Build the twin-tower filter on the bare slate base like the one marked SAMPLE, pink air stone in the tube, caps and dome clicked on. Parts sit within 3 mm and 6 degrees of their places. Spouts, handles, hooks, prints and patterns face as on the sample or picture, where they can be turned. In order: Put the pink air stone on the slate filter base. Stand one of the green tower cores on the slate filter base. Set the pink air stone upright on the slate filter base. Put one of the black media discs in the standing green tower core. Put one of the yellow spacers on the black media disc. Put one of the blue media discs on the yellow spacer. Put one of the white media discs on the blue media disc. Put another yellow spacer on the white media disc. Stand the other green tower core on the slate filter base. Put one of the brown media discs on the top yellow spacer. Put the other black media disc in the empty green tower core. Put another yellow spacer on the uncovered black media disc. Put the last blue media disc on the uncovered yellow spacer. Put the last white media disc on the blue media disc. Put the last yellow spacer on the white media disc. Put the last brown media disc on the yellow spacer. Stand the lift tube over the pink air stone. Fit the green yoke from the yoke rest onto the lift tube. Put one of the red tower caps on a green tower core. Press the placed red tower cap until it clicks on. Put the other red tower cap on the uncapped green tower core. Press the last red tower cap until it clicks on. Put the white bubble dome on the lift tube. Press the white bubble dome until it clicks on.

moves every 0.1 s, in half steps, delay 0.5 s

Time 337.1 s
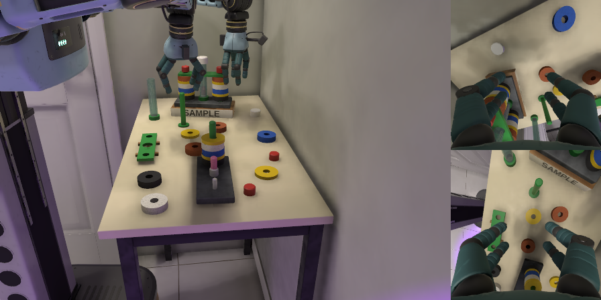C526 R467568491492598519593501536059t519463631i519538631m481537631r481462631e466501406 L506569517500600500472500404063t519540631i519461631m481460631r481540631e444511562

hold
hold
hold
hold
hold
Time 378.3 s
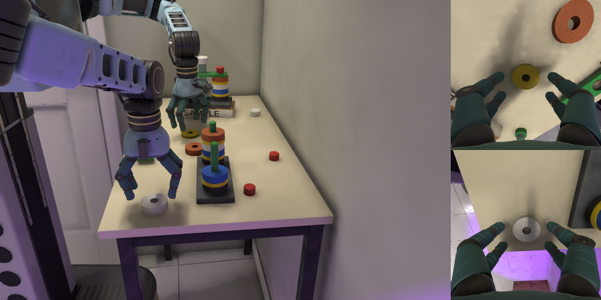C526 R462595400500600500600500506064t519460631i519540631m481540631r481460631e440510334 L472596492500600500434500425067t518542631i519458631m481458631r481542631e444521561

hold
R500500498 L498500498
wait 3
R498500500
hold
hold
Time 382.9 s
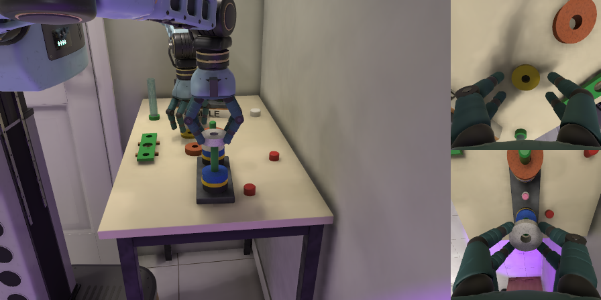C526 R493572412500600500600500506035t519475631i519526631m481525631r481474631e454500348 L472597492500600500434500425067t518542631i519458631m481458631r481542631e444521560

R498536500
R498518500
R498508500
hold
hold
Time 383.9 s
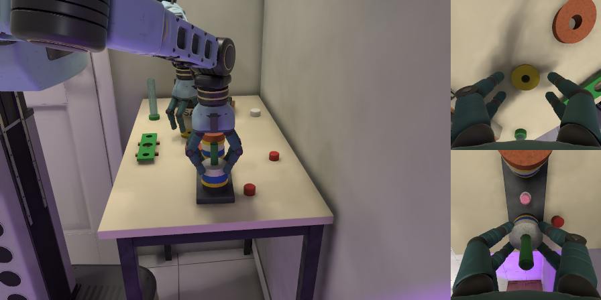C526 R493588412500600500600500506035t519475631i519526631m481525631r481474631e456507350 L472597492500600500434500425067t518542631i519458631m481458631r481542631e444521560

L498504500t500495500i500507500m500507500r500493500
Lt500499500i500499500m500499500r500501500
Lr500501500
Lt500501500
hold
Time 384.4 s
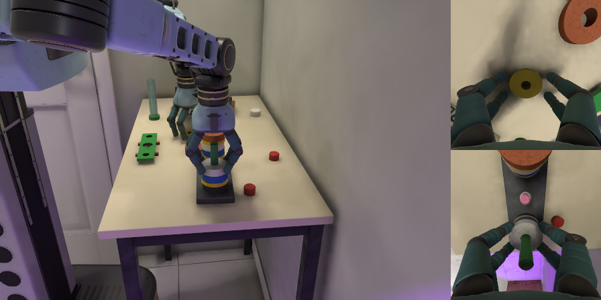C526 R493588412500600500600500506035t519475631i519526631m481525631r481474631e456507350 L472603492500600500434500425059t518538631i519463631m481463631r481537631e445524559

Rt500504499i500493499m500494499r500507499 Lt500495500i500505500m500505500r500495500
Rt500501500i500501500m500501500r500501500
Rt500498500i500502500m500502500r500498500
Rt500496500i500504500m500504500r500496500 Lt500495500i500505500m500505500r500495500
Rt500489500i500510500m500510500r500489500 Lt500495500i500505500m500505500r500495500
Rt500488500i500511500m500512500r500489500 Lt500495500i500505500m500505500r500495500
R498498500t500492500i500507500m500509500r500492500 Lt500495500i500505500m500505500r500495500
Rm500504500 Lt500495500i500505500m500505500r500495500
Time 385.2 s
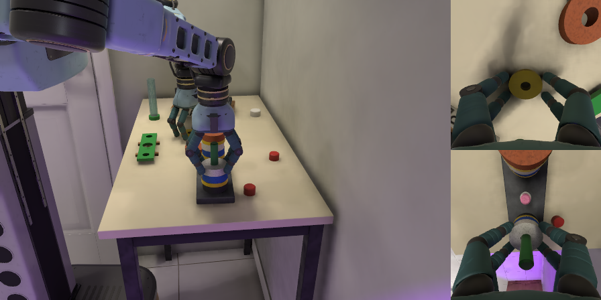C526 R493588412500600500600500506037t519474631i519528631m481527631r481473631e456507350 L472603492500600500434500425050t518533631i519467631m481466631r481533631e445524559

Lt500495500i500505500m500505500r500495500
Lt500500499i500502500m500501500r500495500
Lt500499500r500499500
Lt500496499i500506499m500506499r500495499
Lt500493499i500510498m500510498r500491498
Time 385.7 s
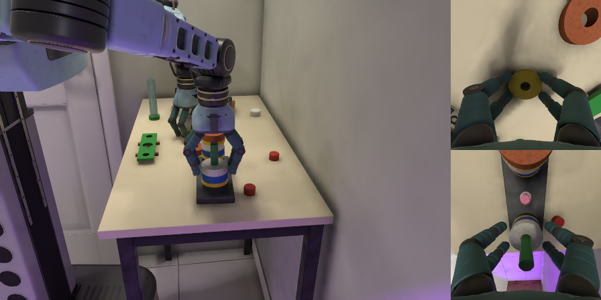C526 R493588412500600500600500506059t519463631i519537631m481537631r481463631e456507350 L472603492500600500434500425040t518528631i519471631m481471631r481529631e445524559

hold
L498490500
R498498500 L498468500
R498496500 L498434500
L498400500
R498482498 L499382492
R499454492e491476491 L505376474e519450492
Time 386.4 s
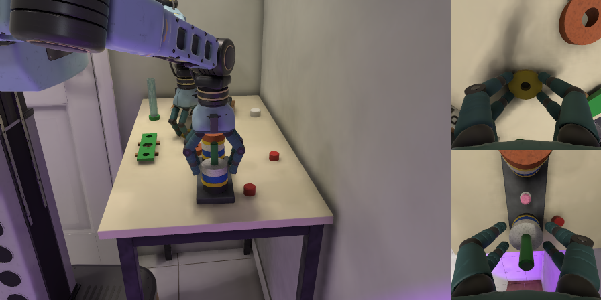C526 R493588412500600500600500506059t519463631i519537631m481537631r481463631e456507350 L472603492500600500434500425037t519526631i519473631m481472631r481526631e445524559

R503432470 L512390449
R507422434 L519410420
R513432401 L525432396
R519448377 L527452380
R528460370 L528466372
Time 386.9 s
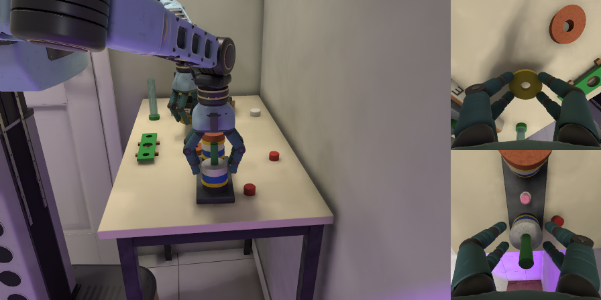C526 R493586411500600500600500506059t519463631i519537631m481537631r481463631e455505349 L472586491501600500434500425036t519526631i519474631m481472631r481526631e444517561

R542466372500500500500 L530474372
R559468380e476498481 L530476372
R578470390e502494502 L532478375
R593474401 L530480372
R604478411 L532480375
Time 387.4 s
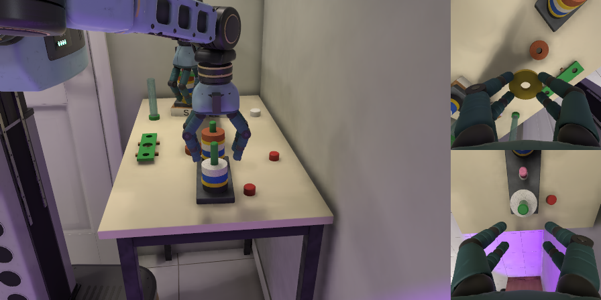C526 R496572395500600500600500506059t519463631i519537631m481537631r481462631e444502338 L477570473500600501434500425036t519526631i519474631m481472631r481526631e459511544

R596492426 L530480374
R574514446 L532482375
R546526469 L530490374
L529502376
R506510497 L525520394
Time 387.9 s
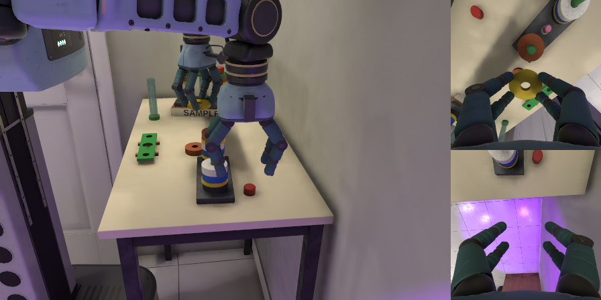C526 R511566371500600501600500506059t519463631i519537631m481537631r481462631e443502338 L484565446499600501434500425036t519526631i519474631m481472631r481526631e468509517

L518540425
L510544461
L505530487
hold
L500504502
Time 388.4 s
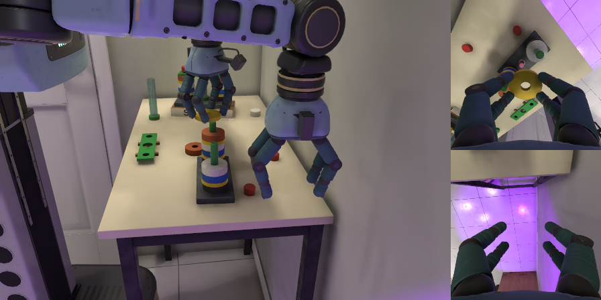C526 R523569362500600501600500506059t519463631i519537631m481537631r481462631e449504342 L491563419499600501434500425036t519526631i519474631m481472631r481526631e466509489

hold
hold
hold
hold
R498496504 L497498506
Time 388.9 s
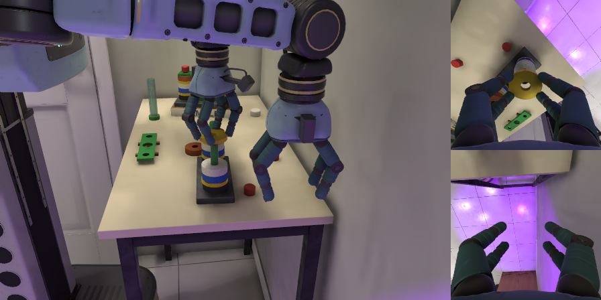C526 R523569362500600500600500506059t519463631i519537631m481537631r481462631e449504343 L493570411500600500434500425036t519526631i519474631m481472631r481526631e464512483

R495496506 L497498506
hold
hold
hold
L500506504
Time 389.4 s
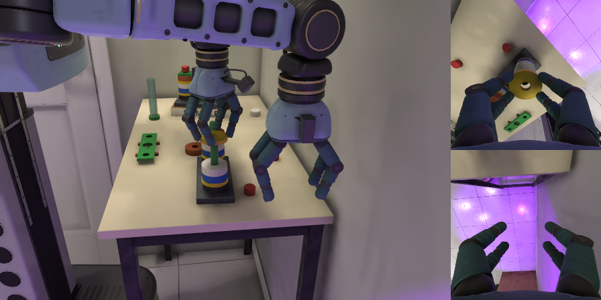C526 R523569361500600500600500506059t519463631i519537631m481537631r481462631e449504343 L493570411500600500434500425036t519526631i519474631m481472631r481526631e464512483

L500514504
L500522504
L500532504
L498550502
L498566502
L496562504
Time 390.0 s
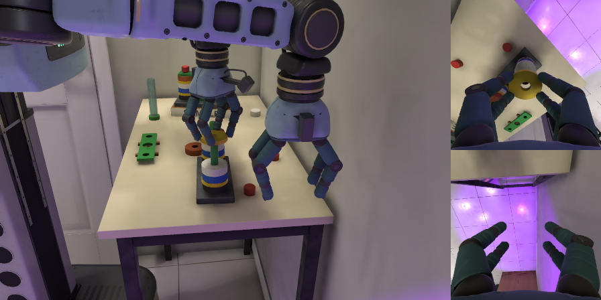C526 R523569362500600500600500506059t519463631i519537631m481537631r481462631e449504342 L493571412500600500434500425036t519526631i519474631m481472631r481526631e464513483

L498544502
hold
hold
hold
Lt500496500i500506499m500506499r500494499
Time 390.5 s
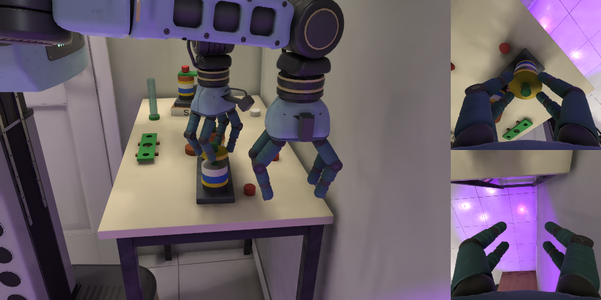C526 R523569362500600500600500506059t519463631i519537631m481537631r481462631e449504342 L493581412500600500434500425036t519526631i519474631m481472631r481526631e464518482

Lt500499500i500502500m500502500r500498500
L498498504t500501500i500499500m500499500r500501500
L498492504t500503500i500497500m500497500r500503500
L498468504t500505500i500495500m500495500r500505500
L495436506500498500500t500514500i500486500m500486500r500515500
L492406519i500488500m500489500r500513500
L486394541500496500500t500508500i500492500m500493500r500509500
L478418578500494500500
L468452609500494500500
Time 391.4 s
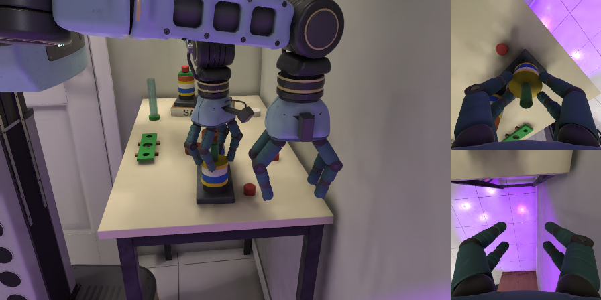C526 R523569362500600500600500506059t519463631i519537631m481537631r481462631e449504342 L493583412500600500434500425041t519528631i519471631m481470631r481528631e464518482

L462490633500494502500
L459514638500494502500
L457528640502492502500
L457538636502492502500
L458550632502492502500
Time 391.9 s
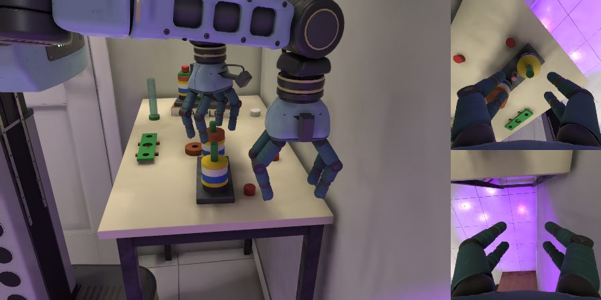C526 R523569362500600500600500506059t519463631i519537631m481537631r481462631e449504342 L491566419501600500436500423064t519541631i519460631m481460631r481540631e468510496

L461566623502494502500
L469590599502494502500e469532585
L478612570502494502500
L486612539502494502500
L492598517
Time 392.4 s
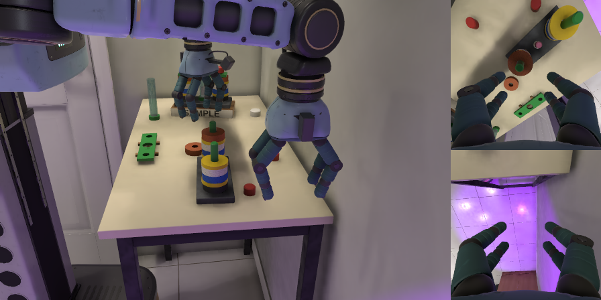C526 R523569362500600500600500506059t519463631i519537631m481537631r481462631e449504342 L482571450501600499440500420064t519541631i519460631m481460631r481540631e467512526

L495562506
L498530502500498500500
hold
hold
hold
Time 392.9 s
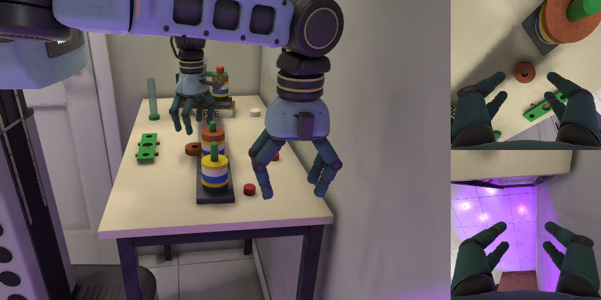C526 R523569362500600500600500506059t519463631i519537631m481537631r481462631e449503342 L478590464500600500443500418064t519541631i519460631m481460631r481540631e462520537

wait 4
L498524500t500495500i500504500m500505500r500495500
L498544500
L498546502i500505500
L498528502t500495500i500505500m500505500r500495500
L498512502t500495500i500505500m500505500r500495500
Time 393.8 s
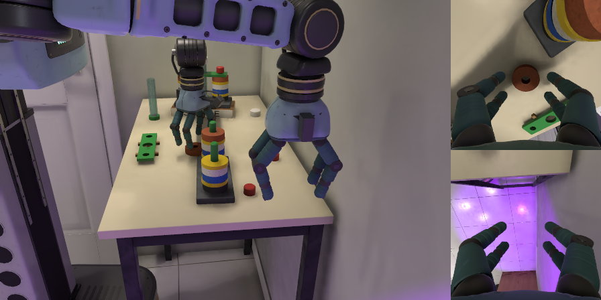C526 R523569362500600500600500506059t519463631i519537631m481537631r481462631e449503342 L478596464500600500444500417064t519541631i519460631m481460631r481540631e462522537

Lt500495500i500505500m500505500r500495500
Lt500495500i500505500m500505500r500495500
Lt500495500i500506500m500505500r500495500
Lt500495500i500506500m500505500r500495500
L498496502t500494500i500506500m500506500r500495500
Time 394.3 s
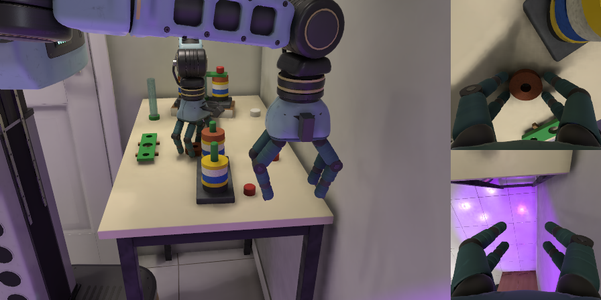C526 R523569362500600500600500506059t519463631i519537631m481537631r481462631e449503342 L478602464500600500444500417051t519533631i519466632m481466631r481534631e462525535

L498476502t500494500i500506500m500506500r500494500
L498450502t500499500i500501500m500501500r500494500
L500416502t500497499i500506499m500505499r500496499
L498390502t500493498i500512497m500511497r500491498
L498374500500502500500t500490497i500517495m500517495r500487496
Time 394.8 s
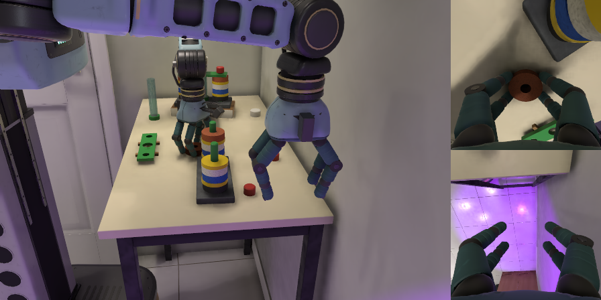C526 R523569362500600500600500506059t519463631i519537631m481537631r481462631e449503342 L478603464500600500444500417037t519527632i519473632m481473632r481527631e462525535

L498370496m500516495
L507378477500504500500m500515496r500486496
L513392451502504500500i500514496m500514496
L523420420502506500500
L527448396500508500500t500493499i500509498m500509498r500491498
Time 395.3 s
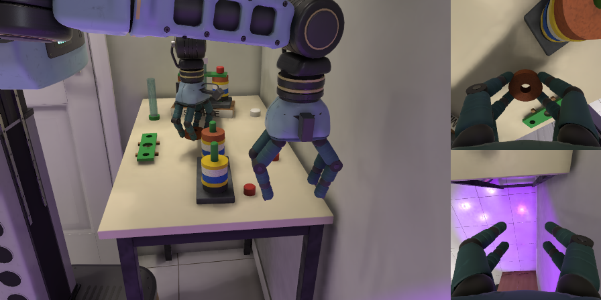C526 R523569362500600500600500506059t519463631i519537631m481537631r481462631e449503342 L478586464500600500444500417034t519525631i519474632m481474631r481525632e462518538

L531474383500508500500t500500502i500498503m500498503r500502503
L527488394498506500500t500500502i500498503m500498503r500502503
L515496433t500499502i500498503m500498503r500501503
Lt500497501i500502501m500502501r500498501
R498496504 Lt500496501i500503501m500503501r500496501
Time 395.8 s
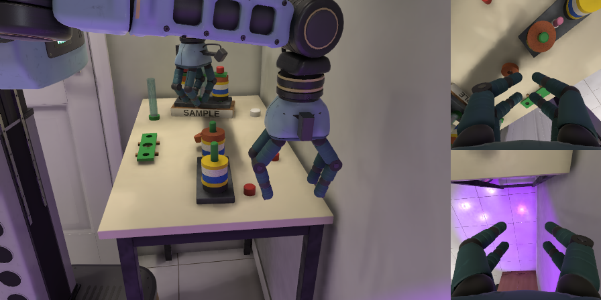C526 R523569362500600500600500506059t519463631i519537631m481537631r481462631e449503342 L481565453500600500441500419011t519516629i519488628m481488628r481512628e466509527

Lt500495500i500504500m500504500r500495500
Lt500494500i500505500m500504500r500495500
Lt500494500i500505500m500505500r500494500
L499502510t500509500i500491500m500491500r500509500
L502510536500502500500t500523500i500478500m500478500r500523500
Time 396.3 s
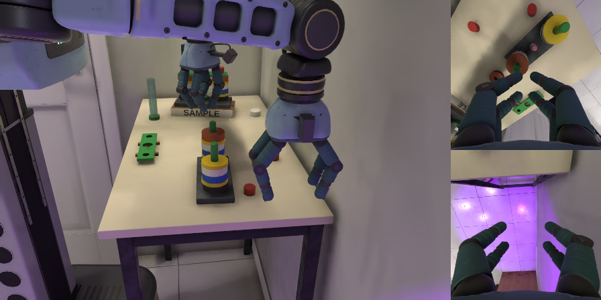C526 R523569362500600500600500506059t519463631i519537631m481537631r481462631e449503342 L485564439500600500439500421008t519513631i519488631m481488631r481512631e469509514

L509520569t500532500i500469500m500469500r500532500
L515532604500504500500i500475500
L517542623500506500500t500513499
L517556625500506500500r500507499
L514576612502506500500
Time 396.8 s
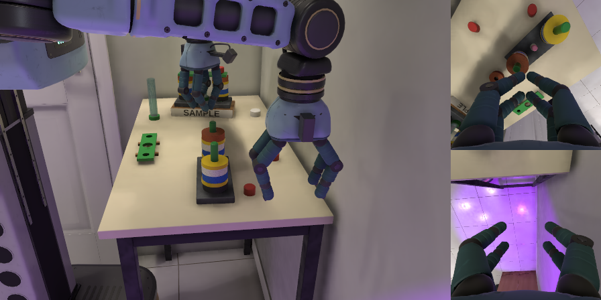C526 R523569362500600500600500506059t519463631i519537631m481537631r481462631e449503342 L485564440500600500439500421015t519517632i519485631m481485631r481515632e469509516

L511600584502506500500
L506614555502506500500
L501610528
L499590512
L498554504500502498500
